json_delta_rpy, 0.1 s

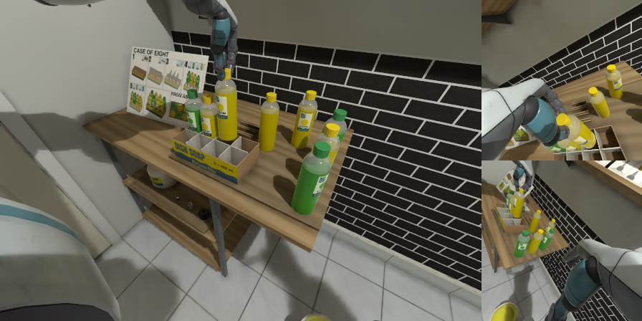R 576 -158 343, 0 0 -100, 77 64 0, 119, tips 21 -14 152, 30 130 154, 6 130 155. L 622 433 301, 0 1 -100, -91 -42 0, 21, tips 21 -37 153, 30 -81 154, 6 -75 154. Base. Camera 244 55 451, 58 49 -65, 65 -76 0

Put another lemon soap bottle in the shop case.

{"left": {"position": {"x": 0.1, "y": 0.1, "z": -3.0}, "grip": 0.05}}
